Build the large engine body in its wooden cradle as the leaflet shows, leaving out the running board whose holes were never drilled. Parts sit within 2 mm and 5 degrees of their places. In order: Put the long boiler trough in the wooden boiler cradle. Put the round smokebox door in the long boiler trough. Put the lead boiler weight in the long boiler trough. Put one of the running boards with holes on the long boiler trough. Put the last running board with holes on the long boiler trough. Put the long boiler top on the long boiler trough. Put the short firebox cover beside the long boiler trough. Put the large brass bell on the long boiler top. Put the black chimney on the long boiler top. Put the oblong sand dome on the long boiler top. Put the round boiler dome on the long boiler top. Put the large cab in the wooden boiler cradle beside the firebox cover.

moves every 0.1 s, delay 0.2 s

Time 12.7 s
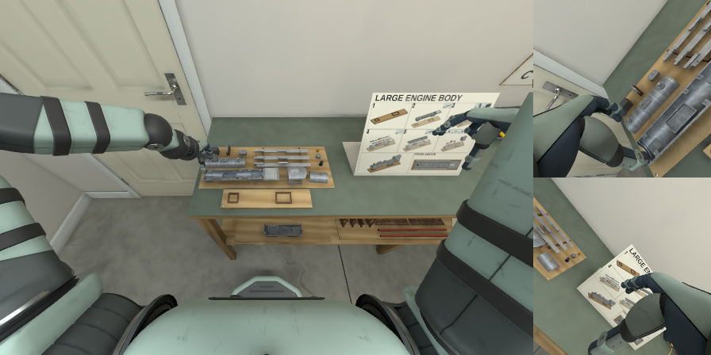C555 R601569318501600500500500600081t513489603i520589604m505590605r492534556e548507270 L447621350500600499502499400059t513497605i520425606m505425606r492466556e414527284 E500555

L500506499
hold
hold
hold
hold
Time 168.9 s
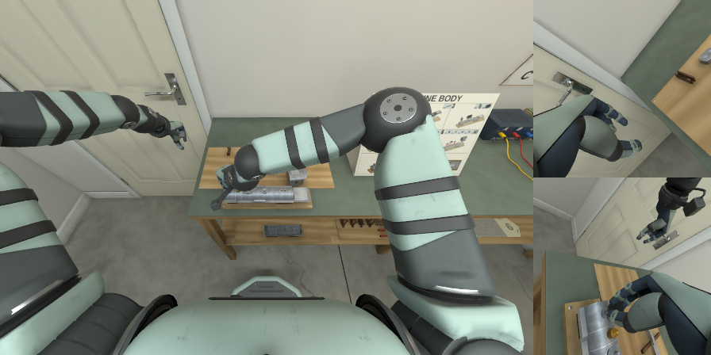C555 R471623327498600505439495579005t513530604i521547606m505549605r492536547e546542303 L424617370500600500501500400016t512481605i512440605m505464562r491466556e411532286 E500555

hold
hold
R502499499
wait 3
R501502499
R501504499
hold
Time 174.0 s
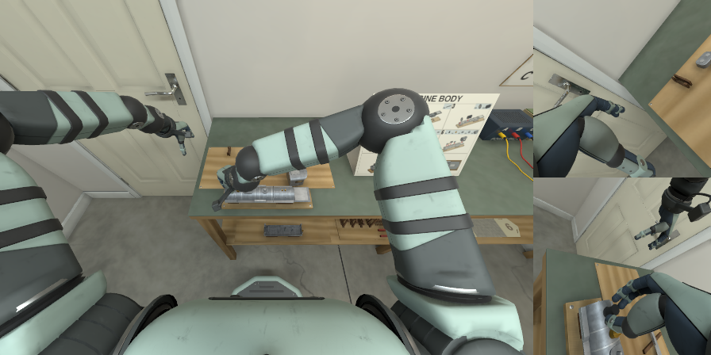C555 R471623328498600505439495579018t512524604i520555606m505554605r492534555e546542303 L430619372500600500500500400079t512508604i520418606m505415605r491466556e414532287 E500555

R538487518499508500500e530496499 L550514513t500489500i501506499m500511500
R544494520499509499500e534501500 L550514512501501500500t500489500i500507500m500511500
R546498521499510499500 L550515512501501500500t500488500i500510500m500511500
R546498522500510499500 L549515511500502500500t500495500i500510500m500505500
R546498522500510500500 L544517510t500496500i500505500m500505500
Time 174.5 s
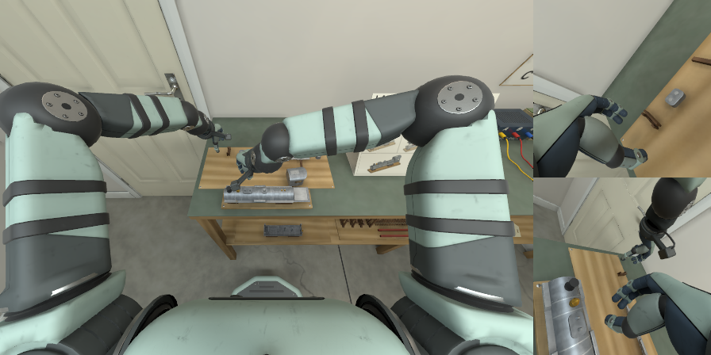C555 R488615336499600504449496586018t512524604i520555606m505554605r492534555e559537301 L457627379500600500498500400049t512492604i520429605m505432605r491466556e430538299 E500555

R546498522499510500500 L538520508501501500500t500497500i500504500m500502500
R546498522499510499500 L523519505501501500500
R546497522499510499500e526506494 L508515501t500499500m500501500
R545497522500510499500e525508494 L500508499t500494499i500504499m500504499r500500498
R544498522500510499500e522507494 Lt500501500i501500500m500499500r500499500
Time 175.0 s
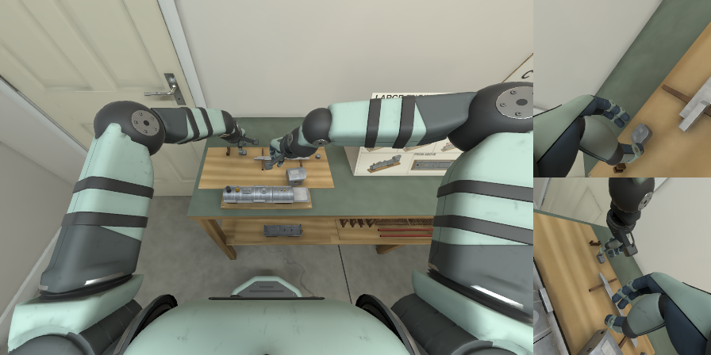C555 R513614348500600502466498594018t512524604i520555606m505554605r492534555e575537297 L475637384499600500496500400035t513485604i520437605m505437605r491466556e446549306 E500555

R545498522499510499500e518505494 Lt500496500i500502500m500502500r500500499
R546498522499511499500e516506495 Lt500501501i500499501m500498501r500500501
R546498522500511499500 L499500499
R545498522500510499500 L499500499t500501500i500499500
R544499522500510499500
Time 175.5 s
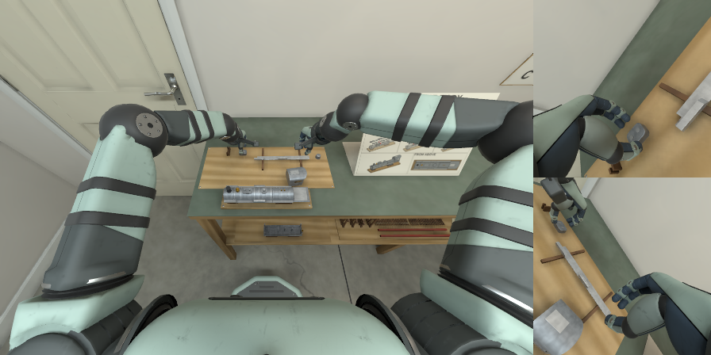C555 R538613361501600500485500599018t512524604i520555606m505554605r492534555e588540294 L475638384500600500496500400031t513483605i520439605m505439605r491466555e447550306 E500555

R541501519499509499500
R527506512499506500500
R510509504
R501507500
R499502499501500499500
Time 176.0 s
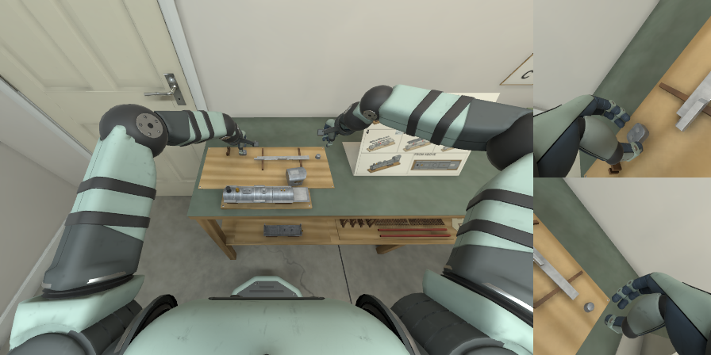C555 R557615370501600498499502600018t512524604i520555606m505554605r492534555e592543292 L475638384499600500496500400033t512483604i520438605m505438605r491466555e447551306 E500555

hold
R498499498
L499500499
L499505499
L499511499500499499500
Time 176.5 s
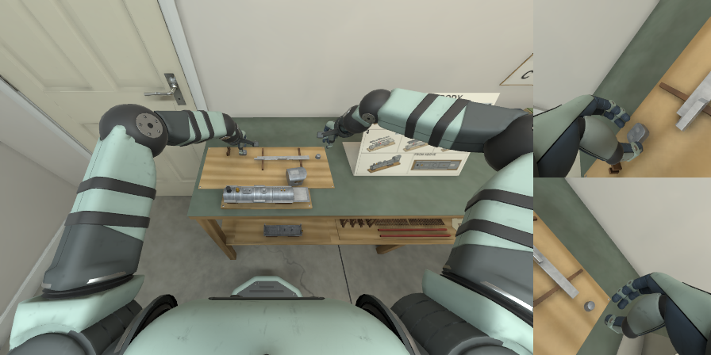C555 R557616370502600499500501600018t512524604i520555606m505554605r492534555e593544292 L475638384499600500496500400033t512483604i520438605m505438605r491466556e447550306 E500555

L499512499
L499509499
hold
L499501498
Lt500498500i500502500m500502500
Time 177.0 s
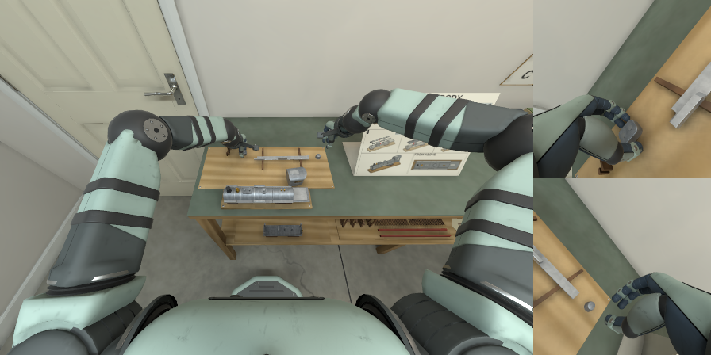C555 R557616370502600499500501600018t512524604i520555606m505554605r492534555e593544292 L475643384500600500496500400033t512483604i520438605m505438605r491466556e447554307 E500555

L499499499t500495500i500505500m500505500
Lm500506500
Lt500495500i500505500m500506500
Lt500496500i500505500m500506500
Lt500496500i500505500m500506500
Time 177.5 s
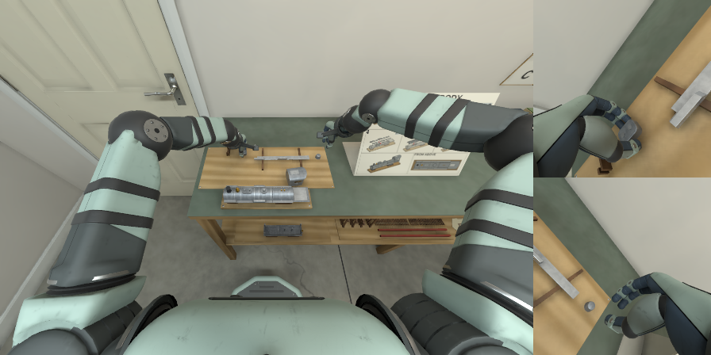C555 R557616370502600499500501600018t512524604i520555606m505554605r492534555e593544292 L475643384500600500496500400024t513479604i520442605m505442606r491466556e447554307 E500555

Lt500501500i500501500m500501500
Lt500495499i499501500m500502499r500500499
Lt501490498i499503499m500503498r500500498
Lt501487496i499505498m500505497
Lt501489497r500500497
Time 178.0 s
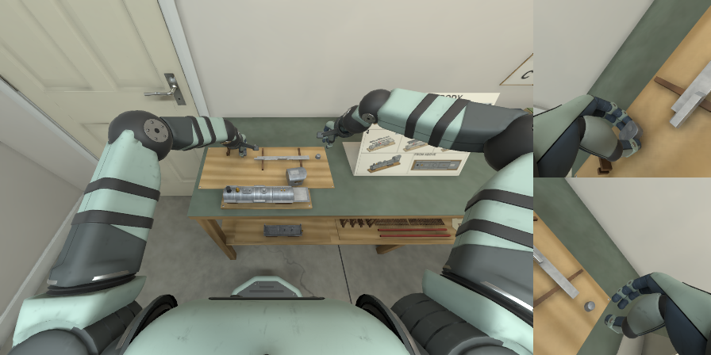C555 R557616370502600499500501600018t512524604i520555606m505554605r492534555e593544292 L475643384500600500496500400021t513478605i520445606m505446606r491466555e447554307 E500555

Lt501488497i500507499m499507498
Li500507499r500500498
Lr500500498
Li499506498r500500498
L499498498
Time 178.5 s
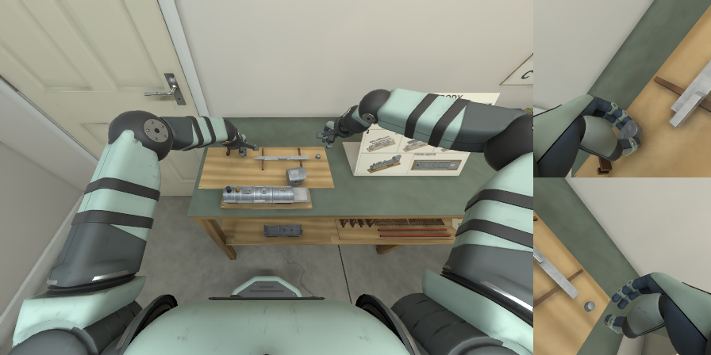C555 R557616370502600499500501600018t512524604i520555606m505554605r492534555e593544292 L475643384500600500496500400018t513477604i520446606m505446606r492466552e447554307 E500555

L499494499r500499498
L500487499
L500478499
L499471499m500506498r500499498
L499467499
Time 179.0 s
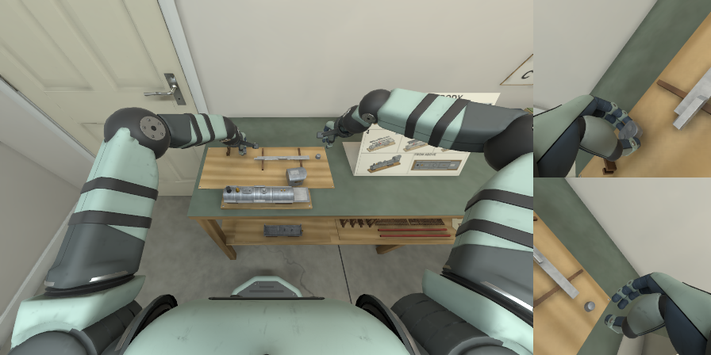C555 R557616370502600499500501600018t512524604i520555606m505554605r492534555e593544292 L475640384500600500496500400018t513477605i520446605m505447606r491465549e447552307 E500555

L500467499
L500468499
L500469496
L502474485
L504479471e491478488
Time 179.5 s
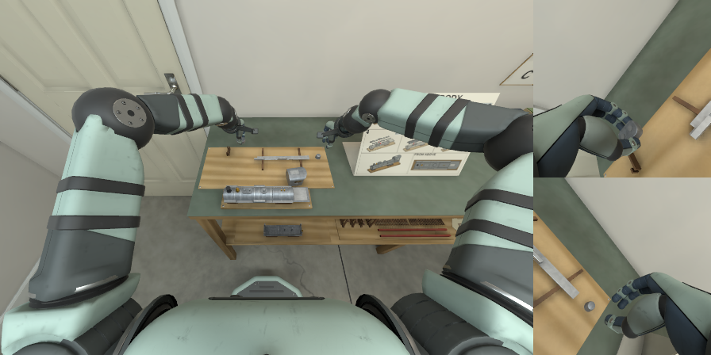C555 R557616370502600499500501600018t512524604i520555606m505554605r492534555e593544292 L475623384500600500496500400018t513477605i520446605m505447606r491464547e446542303 E500555

L505488458e488478486
L507495451500499500500e490480486
L508499448
L508500448499499500500
L508500447
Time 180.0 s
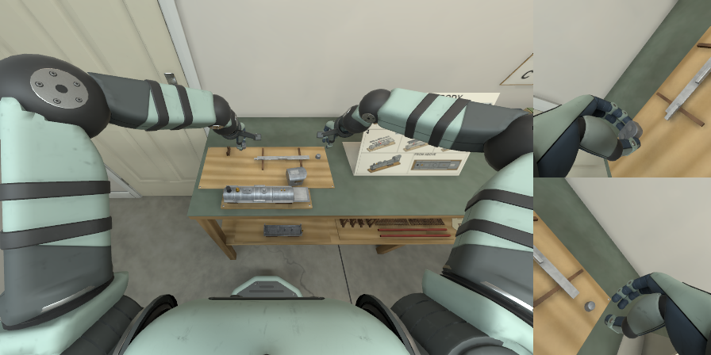C555 R557616370502600499500501600018t512524604i520555606m505554605r492534555e593544292 L478616366501600500497500400018t513477605i520446605m505447606r491464547e441530296 E500555

L509499447
L508499447
L507501449499499500500
L506509461
L504517475
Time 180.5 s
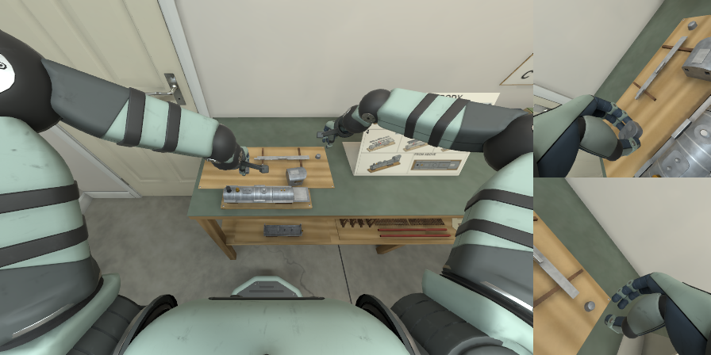C555 R557616370502600499500501600018t512524604i520555606m505554605r492534555e593544293 L483616338501600500498500400018t513477605i520446605m505447606r491464547e441520288 E500555

L501518487
L500514495
L499507499
hold
hold
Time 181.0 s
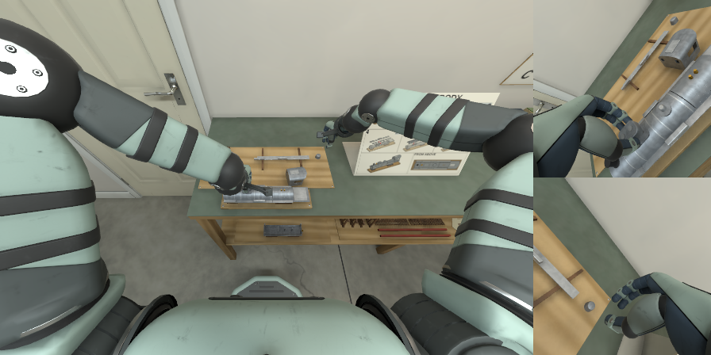C555 R557616370502600499499501600018t512524604i520555606m505554605r492534555e592544292 L485624328501600499499499400018t513477605i520446605m505447606r491464547e447520288 E500555

hold
L500501499
L500502499
hold
hold
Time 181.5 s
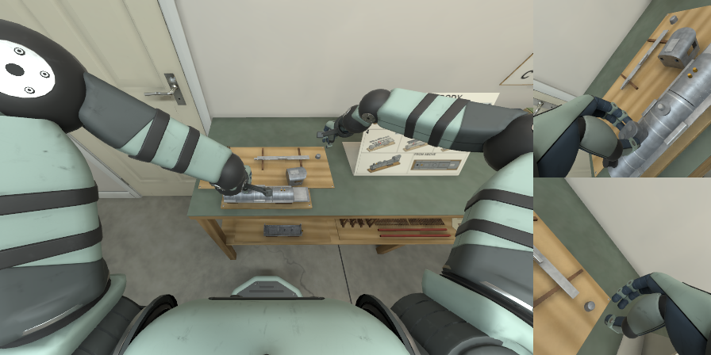C555 R557616370502600499500501600018t512524604i520555606m505554605r492534555e592544293 L485625328501600499499499400018t513477605i520446605m505447606r491464547e447521289 E500555

hold
L499501499
L499503499
L499504499
L500504499
hold
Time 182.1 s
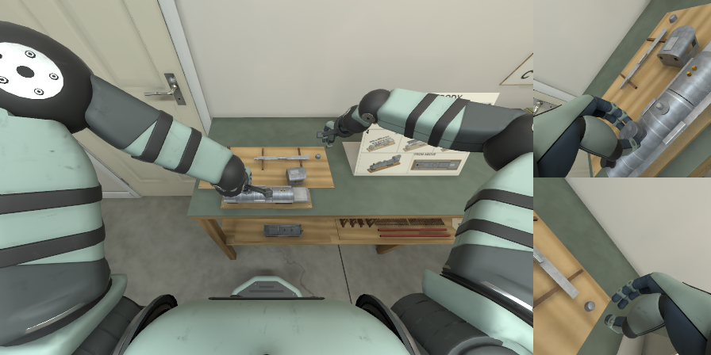C555 R557616370502600499500501600018t512524604i520555606m505554605r492534555e592544293 L485626329501600499499499400018t513477605i520446605m505447606r491464547e448521290 E500555

L499500498
hold
Lt500487497r500499500
hold
L499501499
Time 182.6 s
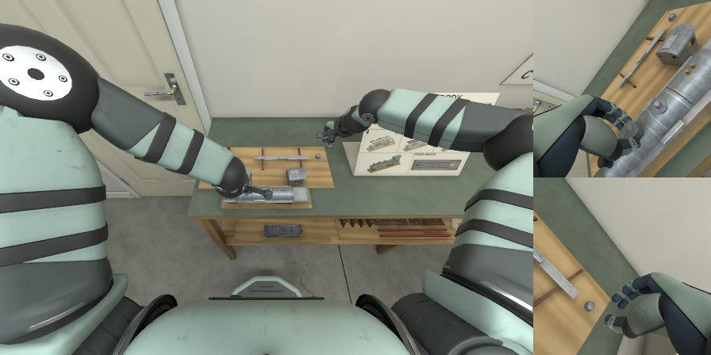C555 R557616370502600499500501600018t512524604i520555606m505554605r492534555e592544293 L485627328501600499499499400018t513477604i520446605m505447606r491464547e448522290 E500555

L499502499t500491498i499504499m500504498
Lt500497499i500501499m500502499
Lt501500500i500499500m500499500
Lt500501500
Li500499500m500499500
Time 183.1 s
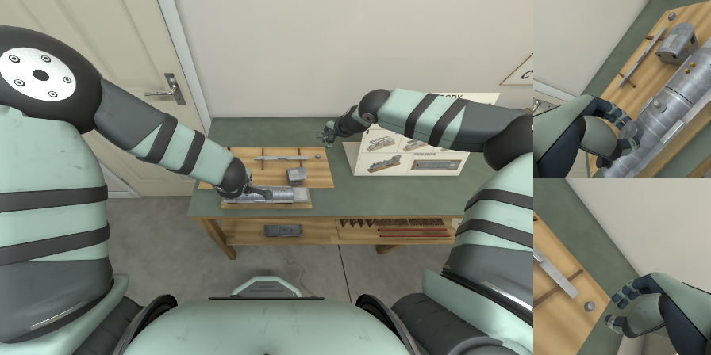C555 R557616370502600499500501600018t512524604i520555606m505554605r492534555e592544293 L485627328501600499499499400019t512478605i520445605m505446606r491463547e448523291 E500555

Lt500501500i500499500m500499500
Lt500503500i500497500m500497500
Lt500506500i500495500m500494500r500501502
Lt500504500r500502505
Lt500501500m500497500r500502506
Lm500500499r500502506
hold
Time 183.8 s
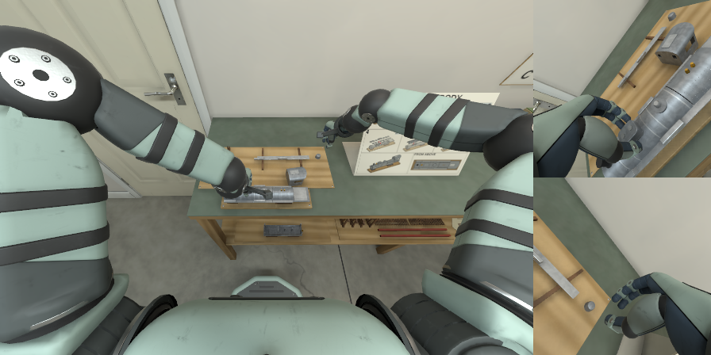C555 R557616370502600499500501600018t512524604i520555606m505554605r492534555e592544293 L485627328501600499499499400030t512483605i520440605m505440606r492465549e448523291 E500555

hold
Lr500500501
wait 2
R500517507t501496500i500504499m500504500 L500486499
R500535515t501494500i500506499m500507500 L498474499e487487487
R499543517i500506500 L489471501e477486485
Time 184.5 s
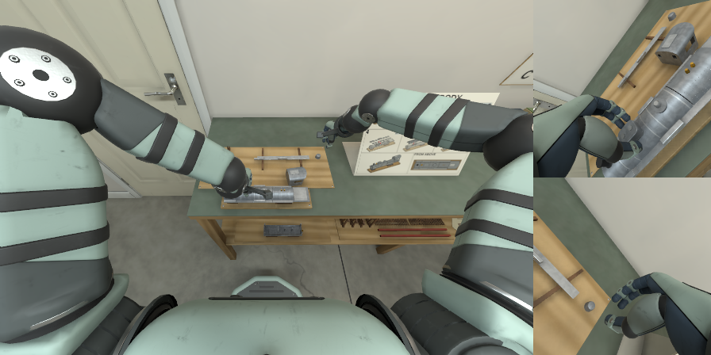C555 R557616370502600499500501600018t512524604i520555606m505554605r492534555e592544293 L485627328501600499499499400030t512482605i520439605m505440605r492466555e448523291 E500555

R499541516 L477476504e469489486
R499530510 L465484506501499500500e462496488
R499517503 L457492507
R499506499 L453495508
L453496508500499500500
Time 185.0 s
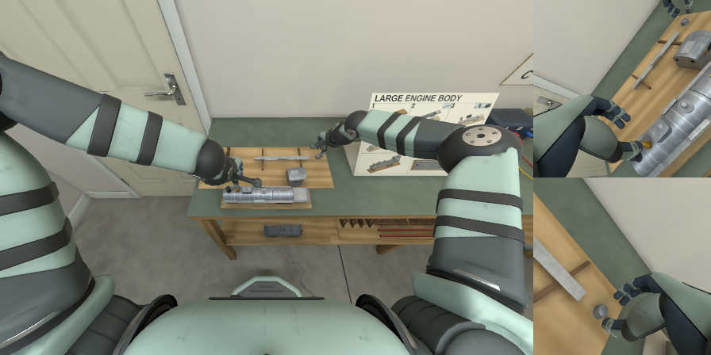C555 R557636378502600499499501600030t513518604i520561605m505561605r492534555e587556300 L476615330501600499499499400030t512482605i520439605m505440605r492466555e435517283 E500555

L455498508
L460501507500499501500
L475505504
L491508501
L500506500
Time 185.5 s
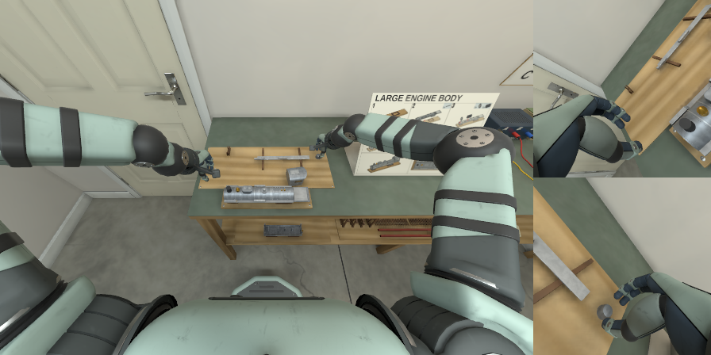C555 R557638379502600499499501600031t513518604i520561605m505561605r492534555e587557301 L452614335500600499501499400030t512482605i520439605m505440605r492466555e413521276 E500555

L501502499
hold
hold
L500499499
hold
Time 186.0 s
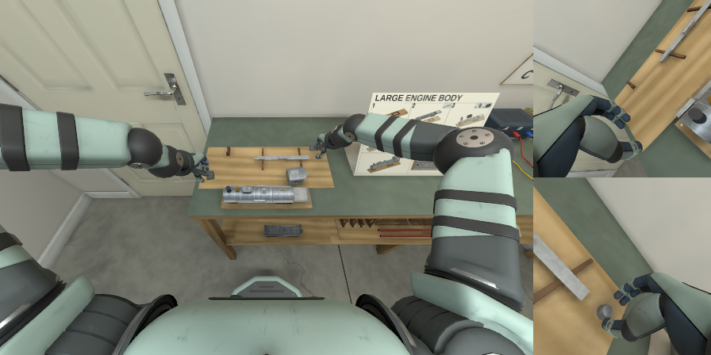C555 R557638379502600499499501600031t513518604i520561605m505561605r492534555e587557300 L450617336500600499501499400030t512482605i520439605m505440605r492466555e411522276 E500555

L501499500
R499500499
hold
L501500499
hold
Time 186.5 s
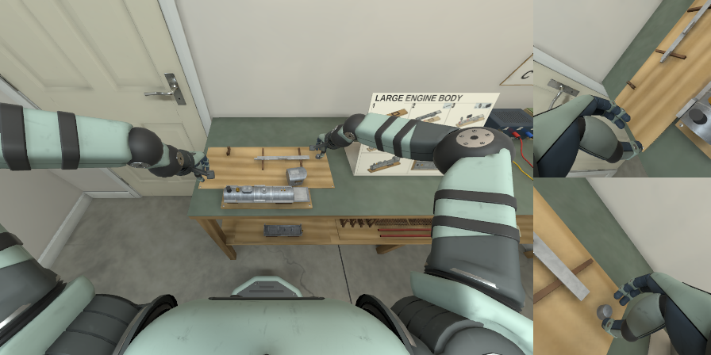C555 R557638379502600499499501600031t513518604i520561605m505561605r492534555e587557300 L450617336500600500501500400030t512482605i520439605m505440605r492466555e411522276 E500555

hold
R500505499500500501500 L500499499
R500511499
R501513499500500501500
R500510499
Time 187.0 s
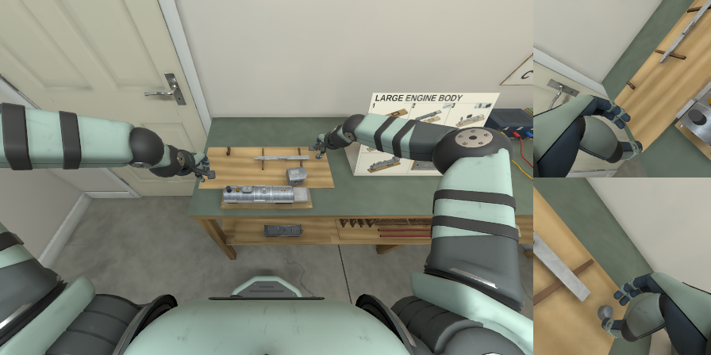C555 R557638379502600499499501600031t513518604i520561605m505561605r492534555e587557301 L450617336500600500501500400030t512482605i520439605m505440605r492466555e412522277 E500555

R500505499
hold
hold
Rt500501500i500498500m500499500
Rt500504500i500494500m500495500
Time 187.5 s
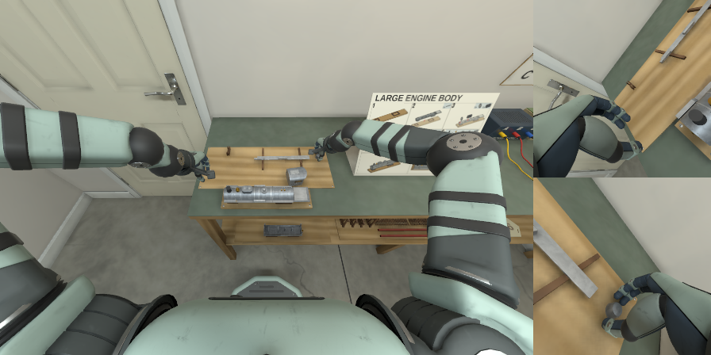C555 R557643379501600499499501600031t513518604i520561605m505561605r492534555e587560301 L450617336500600500501500400030t512482605i520439605m505440605r492466555e412522277 E500555

hold
Rt500504500i500494500m500495500
Rt500503500i500494500m500495500
Rt500503500i500494499m500495500
Rt500503500i500493499m500495500
Rt500499500i500494500m500495500
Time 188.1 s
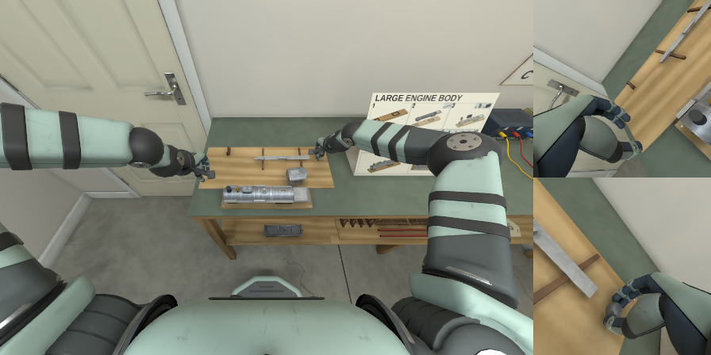C555 R557643379501600499499501600020t513522604i520555606m505555605r492534555e587560301 L450617336500600500501500400030t512482605i520439605m505440605r492466555e412522277 E500555

Rt500501500i499499500m500499500
Rt500507499i499499499m500499499r500500499
Rt501513497i499498498m500498498r500500497
Ri499496498m500496498
Rt501512497i499494498m499494498
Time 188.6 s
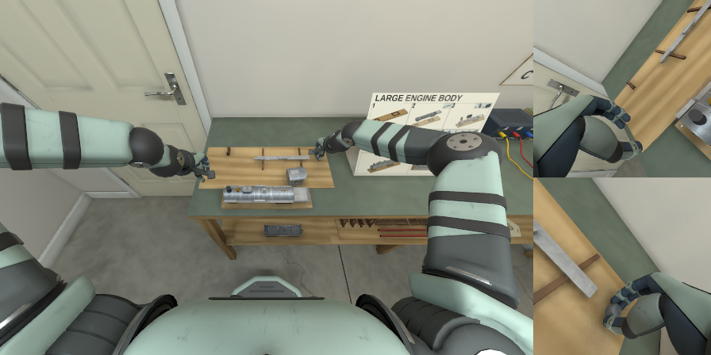C555 R557643379501600499499501600017t513522605i520551606m505552605r492534555e587560301 L450617336500600500501500400030t512482605i520439605m505440605r492466555e412522277 E500555

Rt501510497i499493498r500500498
Rr500500498
Rm500494498r500500498
hold
R500498498t501511497i499495499r500500498
R500494498
